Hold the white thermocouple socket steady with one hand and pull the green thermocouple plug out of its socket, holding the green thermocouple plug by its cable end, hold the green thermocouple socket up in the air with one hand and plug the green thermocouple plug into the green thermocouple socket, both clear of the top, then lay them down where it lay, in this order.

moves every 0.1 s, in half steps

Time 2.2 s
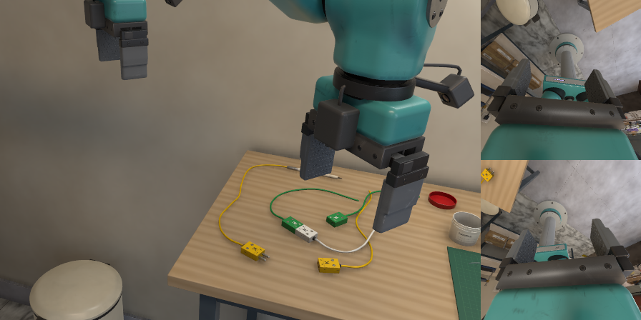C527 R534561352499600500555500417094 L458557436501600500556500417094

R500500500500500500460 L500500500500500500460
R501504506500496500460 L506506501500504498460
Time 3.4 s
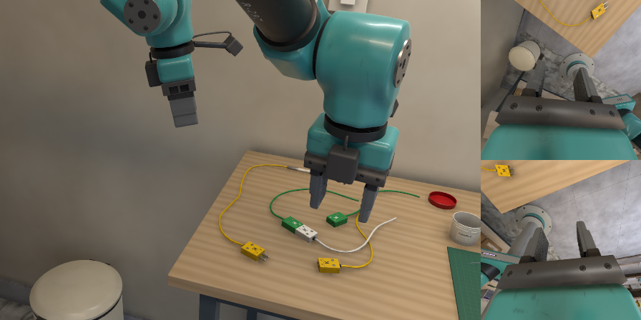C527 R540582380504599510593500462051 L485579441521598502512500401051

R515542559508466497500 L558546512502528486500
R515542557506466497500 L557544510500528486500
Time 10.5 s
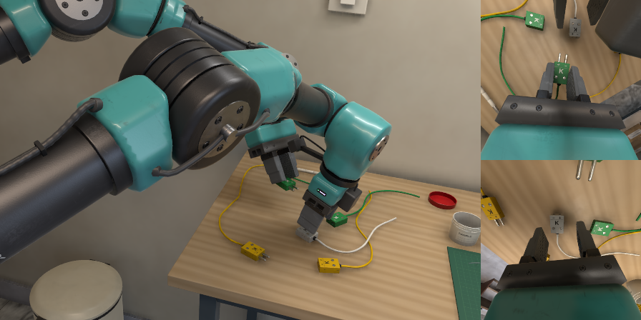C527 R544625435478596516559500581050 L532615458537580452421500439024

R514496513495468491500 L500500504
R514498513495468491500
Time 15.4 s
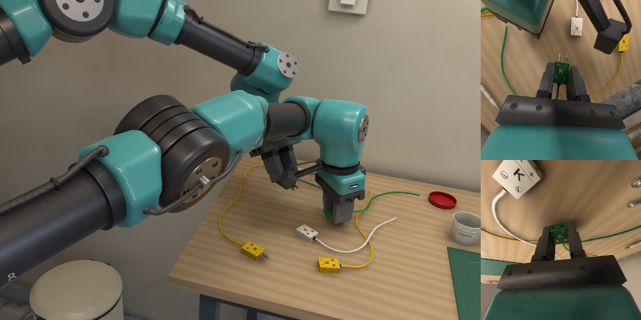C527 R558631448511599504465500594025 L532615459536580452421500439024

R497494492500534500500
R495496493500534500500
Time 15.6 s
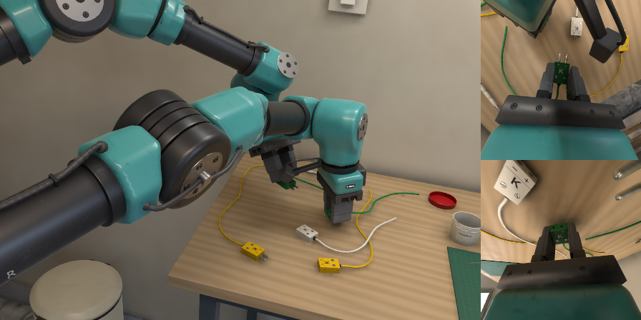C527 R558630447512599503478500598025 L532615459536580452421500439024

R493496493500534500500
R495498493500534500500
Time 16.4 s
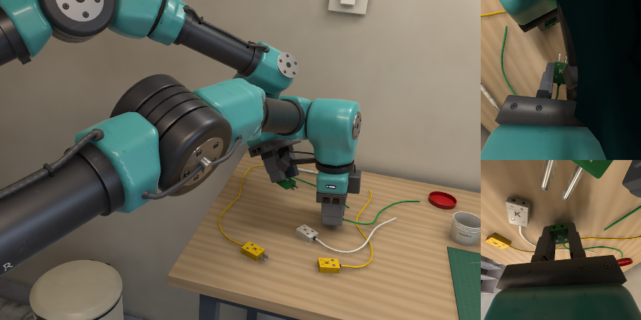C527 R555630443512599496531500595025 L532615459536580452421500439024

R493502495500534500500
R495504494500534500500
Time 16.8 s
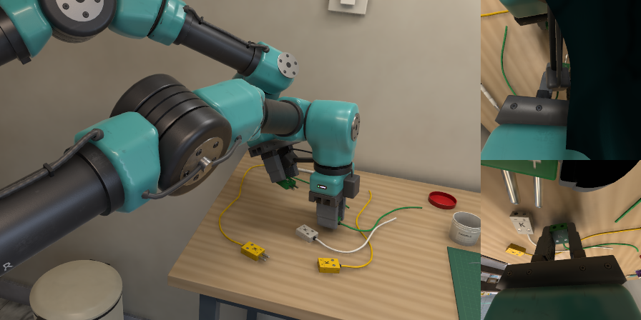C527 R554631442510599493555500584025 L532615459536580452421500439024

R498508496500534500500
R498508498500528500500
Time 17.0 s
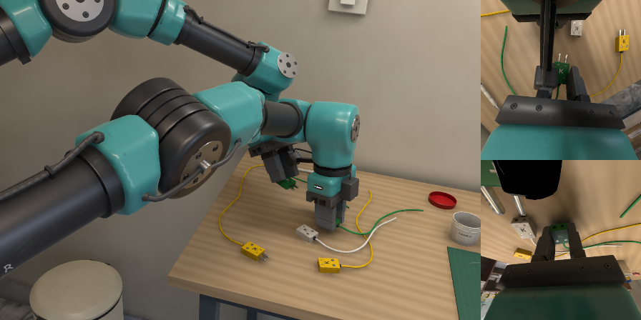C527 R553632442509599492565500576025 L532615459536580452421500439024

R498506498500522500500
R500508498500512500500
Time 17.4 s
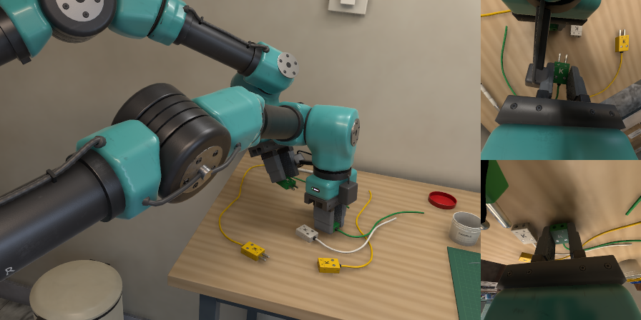C527 R553633442508599491571500571025 L532615459536580452421500439024

R500504500500500500510
R500502500500500500508
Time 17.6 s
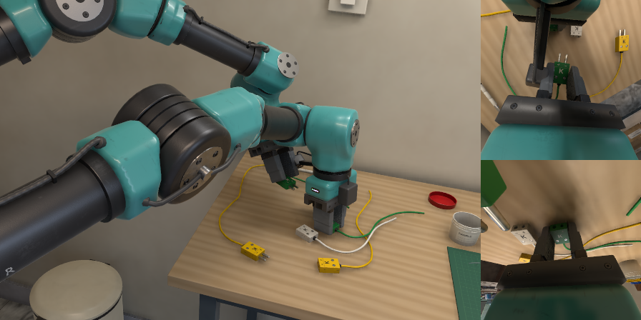C527 R553634441508599491571500571031 L532615459536580452421500439024

hold
hold
R500500500502500502500
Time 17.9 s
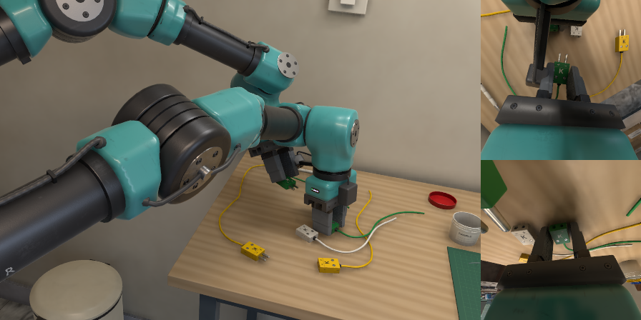C527 R553634441508599491571500571033 L532615459536580452421500439024

R502502500511500511500
R504502498520500520500
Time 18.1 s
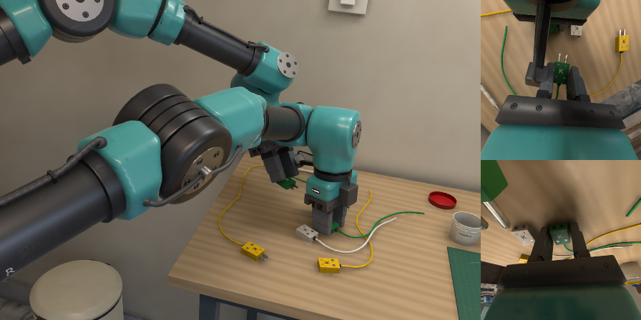C527 R553634442505600495571500571033 L532615459537580452421500439024

R504498496525500525500
R502494498527498525500
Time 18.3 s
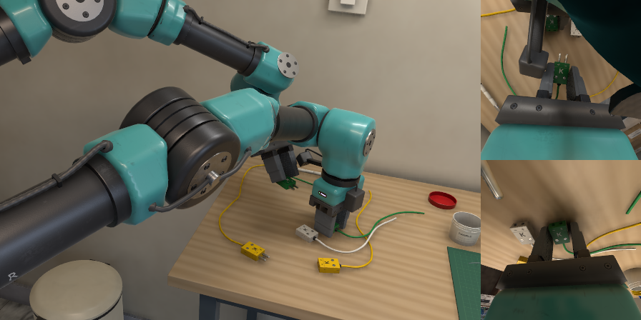C527 R554634441498600502571500571033 L532615459537580452421500439024

R504496496527500525500
R504496496525500525500
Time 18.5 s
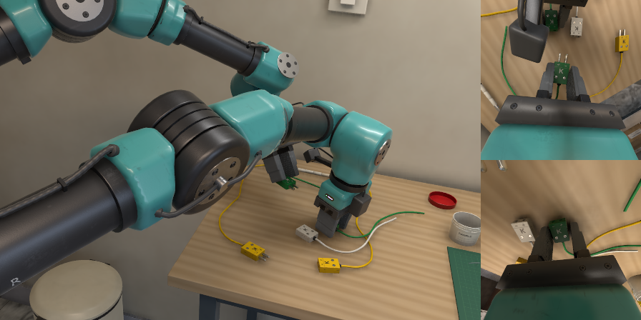C527 R554633441486598514571500571033 L532615459537580452421500439024

R504498496520500520500
R502498500514500513480
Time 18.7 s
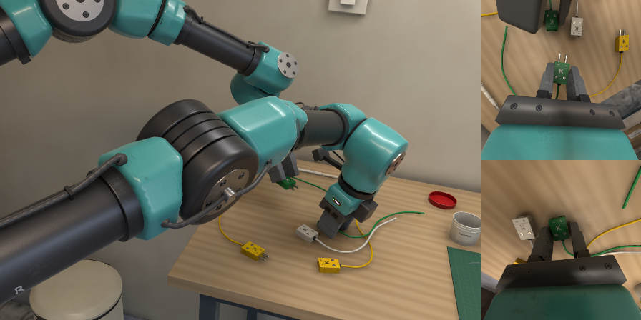C527 R554633440479595522571499571033 L532615459536580452421500439024

hold
hold
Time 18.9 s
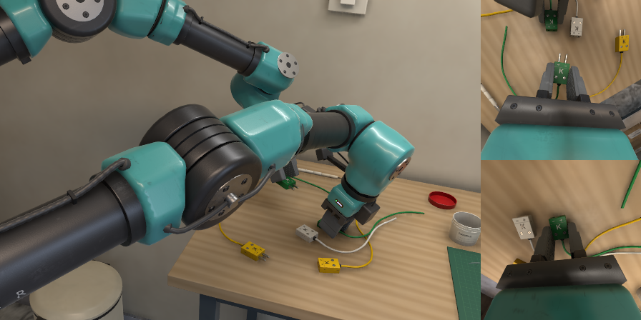C527 R555633440476594524571500571026 L532615459536580452421500439024

hold
hold
hold
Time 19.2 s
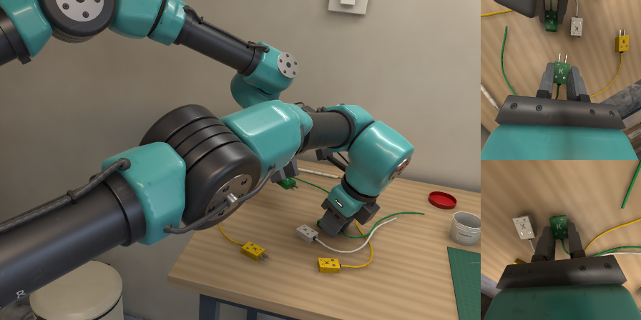C527 R554633440476594524571500571024 L532615459536580452421500439024

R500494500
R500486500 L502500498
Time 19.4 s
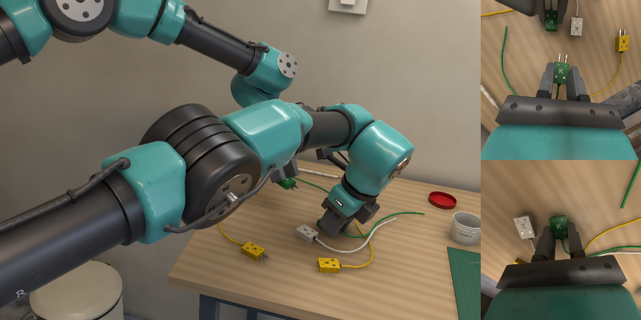C527 R554632440476594525571500571024 L532615459536580452421500439024

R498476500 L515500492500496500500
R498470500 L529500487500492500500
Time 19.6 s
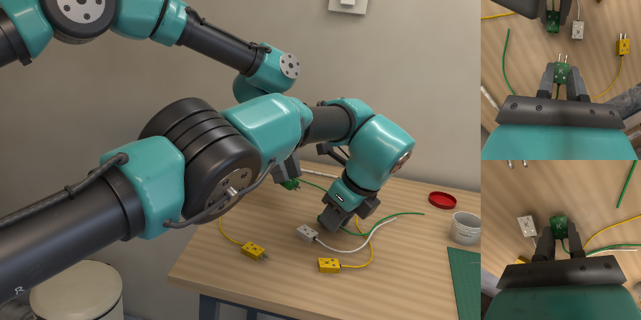C527 R554630441476594525571500571024 L533615458537580453421500438024

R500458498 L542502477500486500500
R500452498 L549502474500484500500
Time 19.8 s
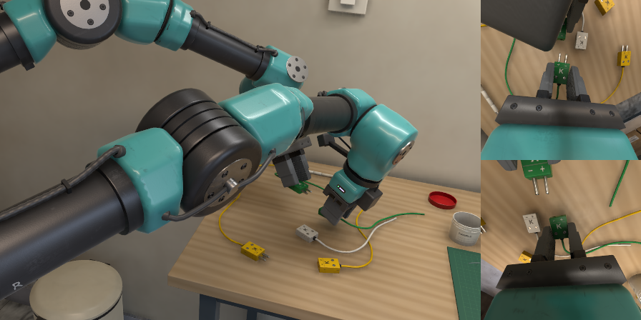C527 R554625440476594525571500571025 L538615456539580455425500434024

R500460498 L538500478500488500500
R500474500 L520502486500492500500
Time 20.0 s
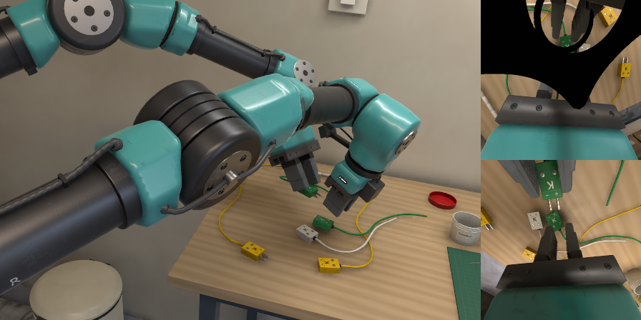C527 R554621440476594525571500571018 L542615453541580457428499431024

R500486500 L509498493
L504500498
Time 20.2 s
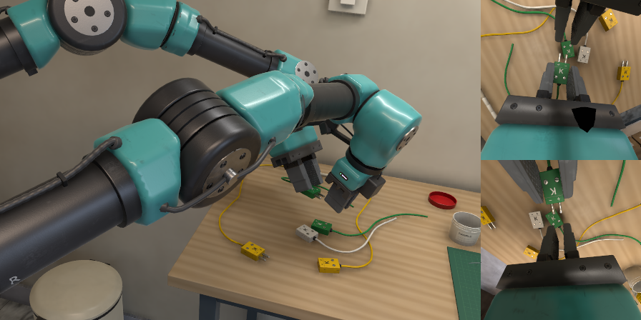C527 R554619440476594524571500571013 L543615452542580457429500430024

hold
hold
R498504500500494500520
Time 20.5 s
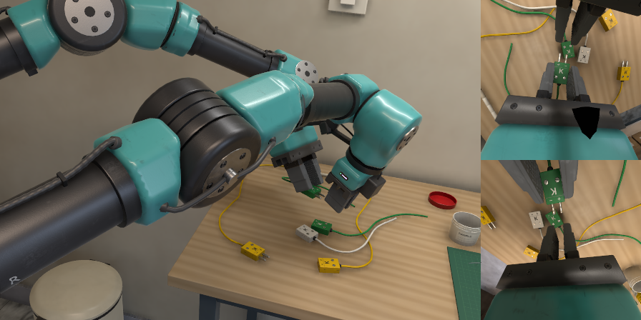C527 R554619440476594525571500571013 L543615452542580457429500430024

R498510498498488498500
R496518498498480498500
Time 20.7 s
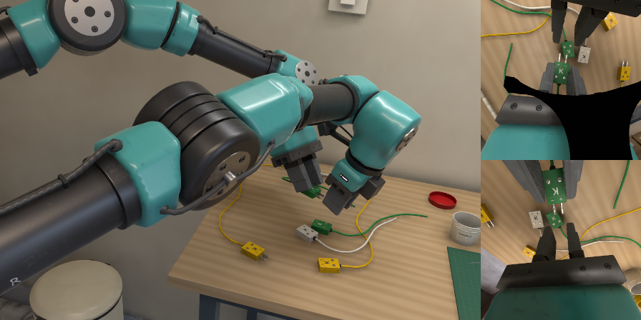C527 R554620440475594524569500573022 L543615452542580457429500430024

R492524499498472496500
R492530497498470496500
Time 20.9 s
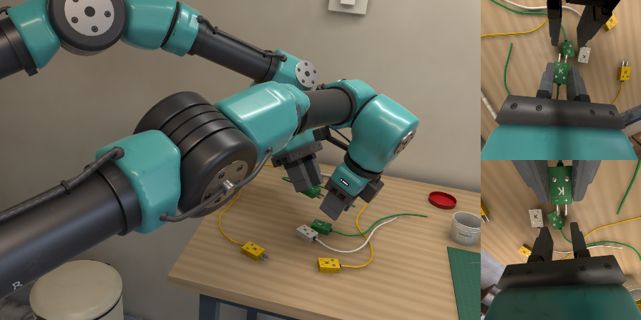C527 R553623440474595519559500580033 L543615452542580457429500430024

R494526497498470496500
R496524498498474498500
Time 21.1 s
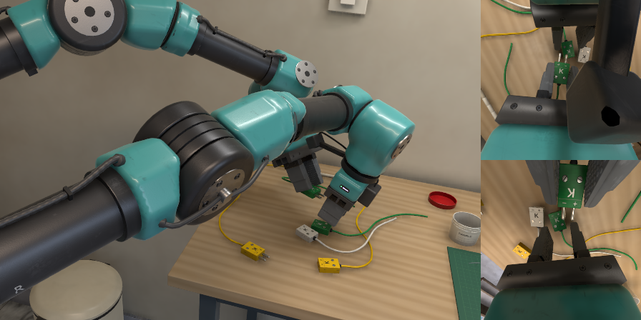C527 R553626439474595516550500587033 L543615452542580457429500430024

R498518500498482498500
R500522498498490498500
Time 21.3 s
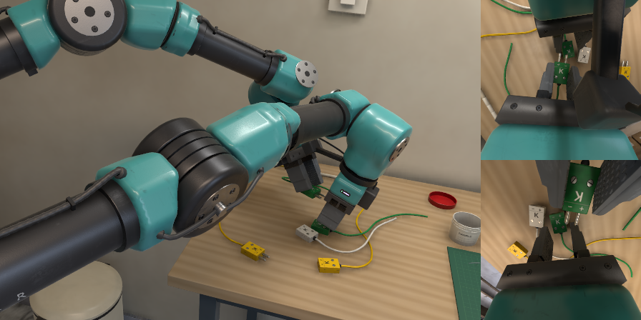C527 R552627440473595514544500590033 L543615452542580457429500430024

R500522500
R498522500
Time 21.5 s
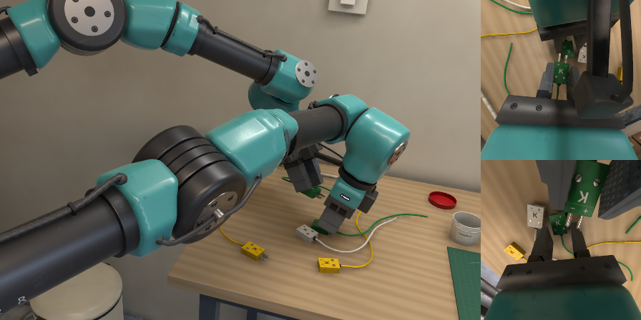C527 R552630439473596512542500591033 L543615452542580457429500430024

R498516502
R500506500
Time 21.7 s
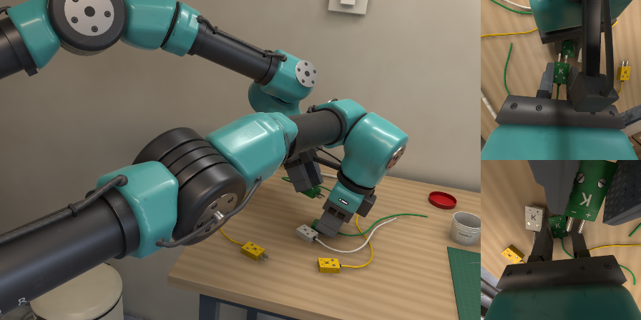C527 R552632440473596512542500591033 L543615452542580457429500430024

R498506500
R500500500
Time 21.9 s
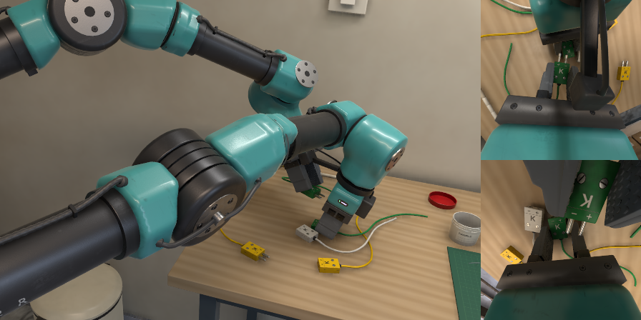C527 R552632439473596512542500591033 L543615452542580457429500430024

hold
hold
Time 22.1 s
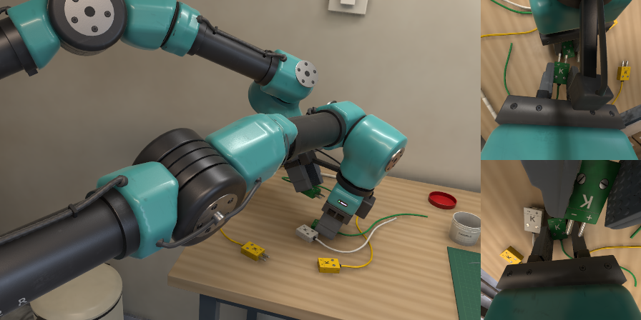C527 R552633440473596512542500591033 L543615452542580457429500430024

R500500500500500500480
hold
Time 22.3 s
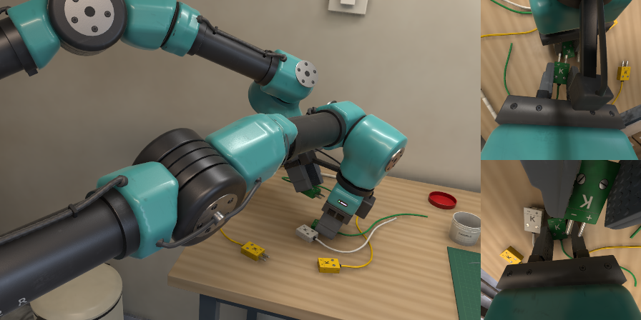C527 R552633440473596512542500591027 L543615452542580457429500430024

hold
hold
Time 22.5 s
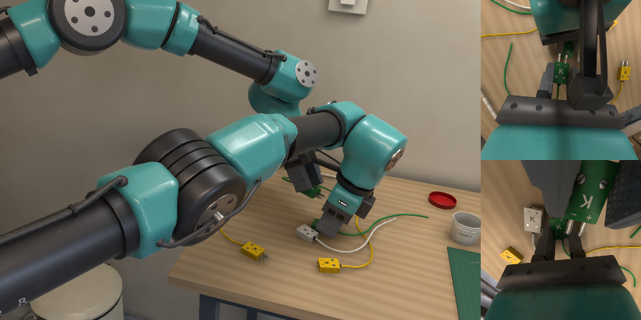C527 R552633440473596512542500591024 L543615452542580457429500430024

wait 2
R500492500
R500484500
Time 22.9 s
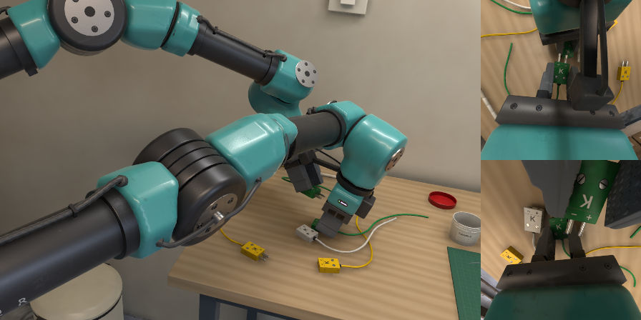C527 R552632440473596512542500591024 L543615452542580457429500430024

R500476500
R500474500500502500500
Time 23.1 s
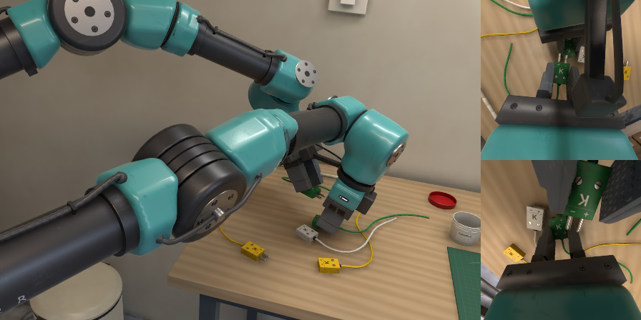C527 R552630440473596512542500591024 L543615452542580457429500430024

R502472498500510500500
R504476498500520500500
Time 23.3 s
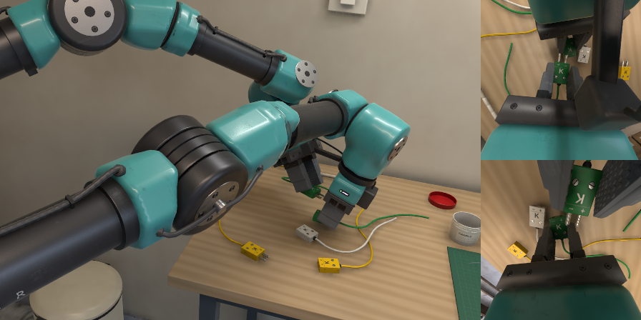C527 R552627439474596513545500589024 L543615452542580457429500430024

R508478497500526500500
R514478496500528500500
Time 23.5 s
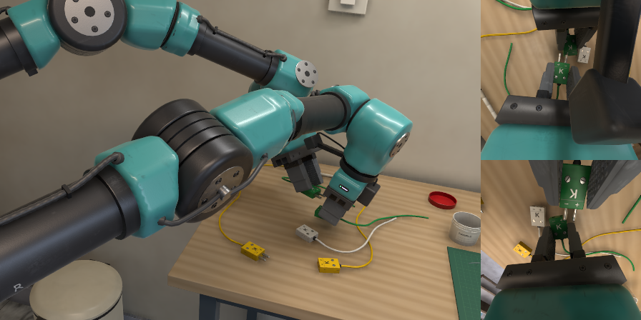C527 R553624439475596516554500584024 L543615452542580457429500430024

R516476498502528500500
R512480501502528500500
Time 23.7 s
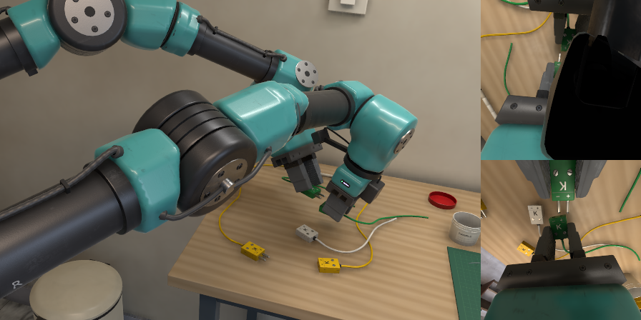C527 R555622439477596519562500578024 L543615452542580457429500430024

R506484501500520500500
R500492502500510500500
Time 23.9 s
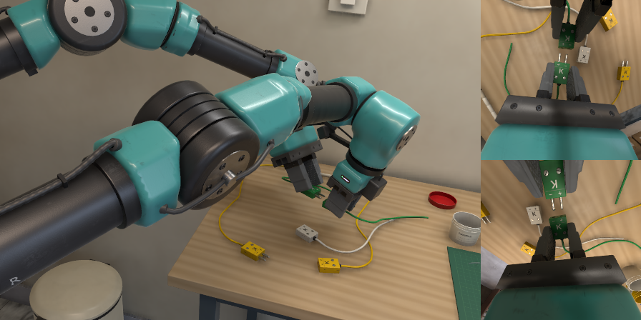C527 R555620439479596520568500573024 L543615452542580457429500430024

R500494502500504500500
R500498500500502500500
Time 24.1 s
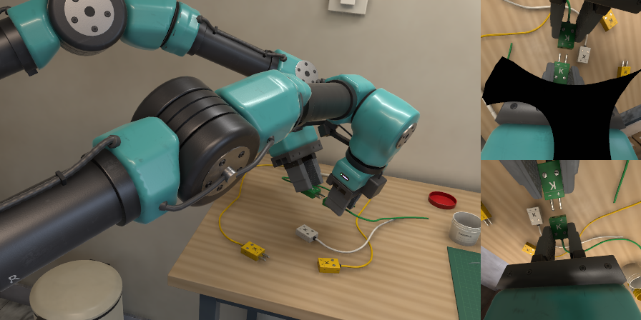C527 R555619439479596521570500571024 L543615452542580457429500430024

hold
hold
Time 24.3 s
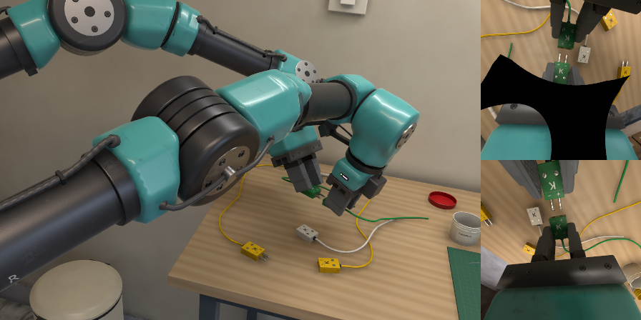C527 R555619439479596521570500571024 L543615452542580457429500430024

hold
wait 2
L503500494502498500500
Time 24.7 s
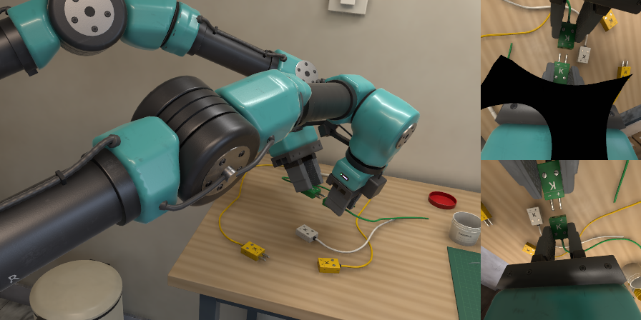C527 R555619439479596521570500571024 L543615452542580457429500430024

L505498489504496500500
L505498491
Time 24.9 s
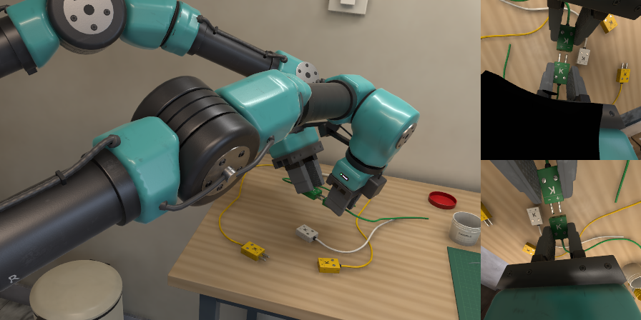C527 R555619439479596521570500571024 L544615451543581459430501429024

L506500495
L507500493
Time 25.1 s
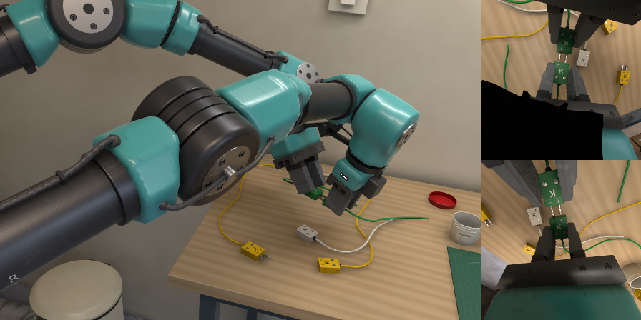C527 R555619439479596521570500571024 L545615450543581459430501428024

R498500502 L507500493
L509500491
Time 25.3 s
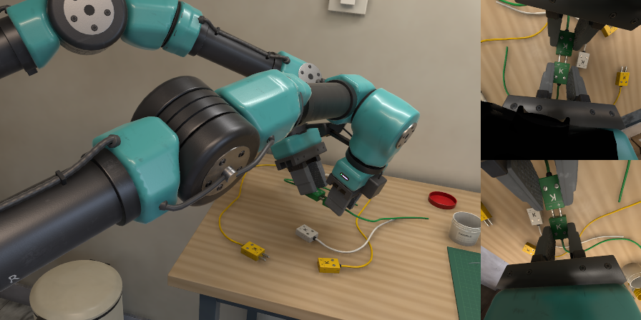C527 R555619439479596521570500571024 L545615450543581459430501428024

R496500504 L513500486500500498500
R493500507500500502500 L514500484498500498500
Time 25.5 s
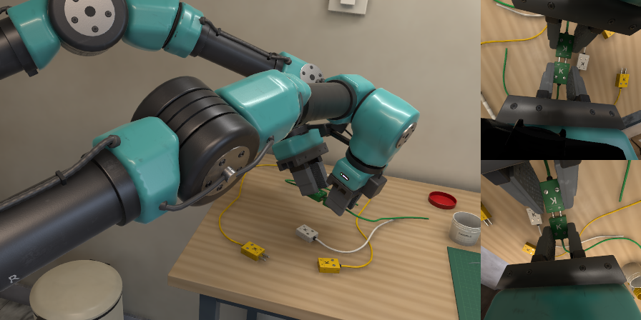C527 R555619439480596521570500571024 L546615449543581460430501428024

R489500509 L513500486498500498500
R487502512502500504500 L514502484
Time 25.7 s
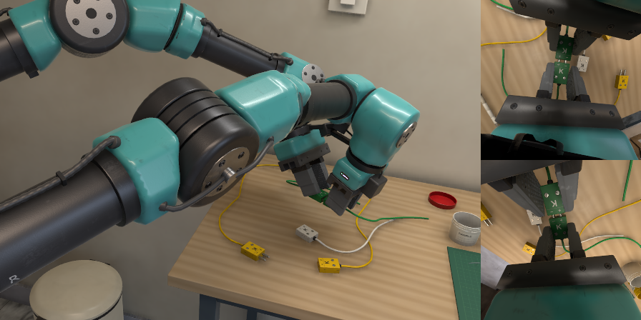C527 R556619439480596520571500571024 L547615448543581459430501428024

L514502484
R487502512 L512502485
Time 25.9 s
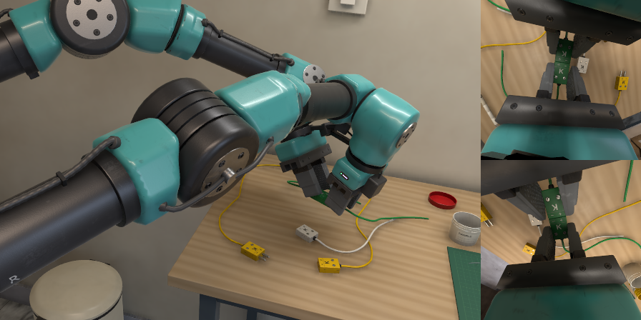C527 R555619439479596521571500570024 L547615448543581459430501428024

hold
hold
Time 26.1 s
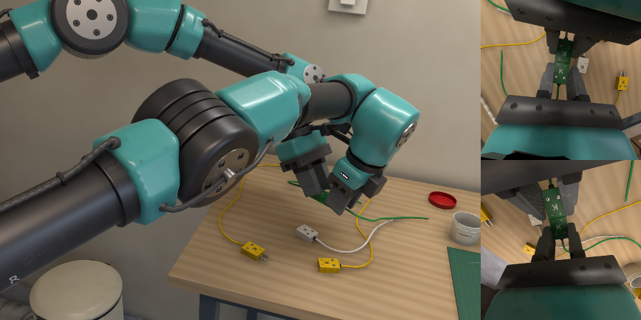C527 R555619439479596521571500571024 L547615448543581460430501428024

hold
R491502507 L507502489
R494502503500500500500 L503502494
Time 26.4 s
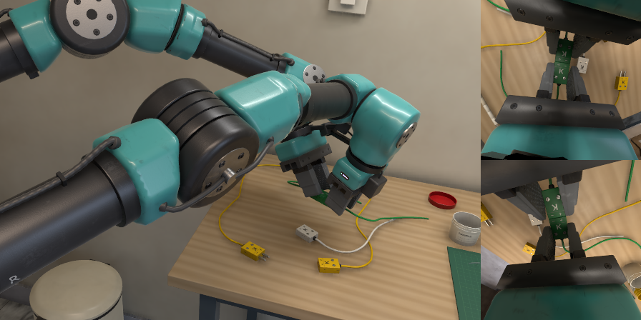C527 R555619439479596521571500571024 L547615448543581459430501428024

R498502500 L500502498500500500500
R502500498 L496500502
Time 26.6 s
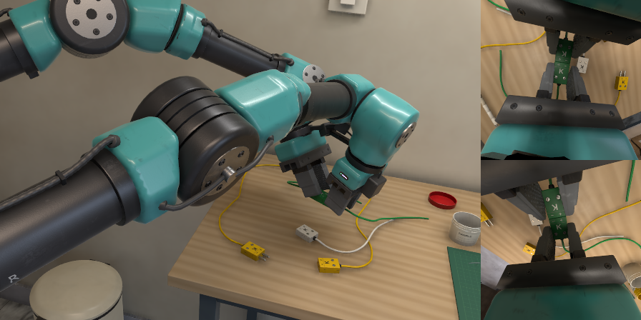C527 R555619439479596521571500571024 L547615448543581459430501428024

R502500498 L498500500
R500500500 L500500500
L500500500500500500500
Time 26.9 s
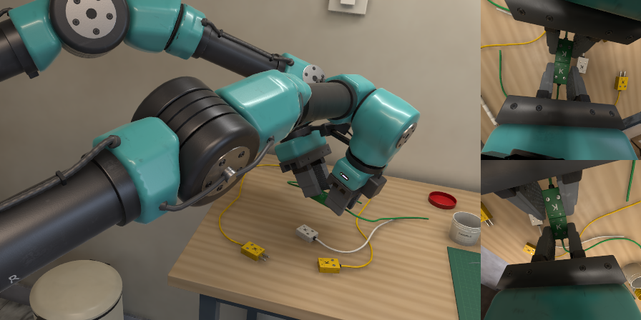C527 R555619439479596521571500571024 L547615448543581459430501428024

hold
hold
R500500500500500500514
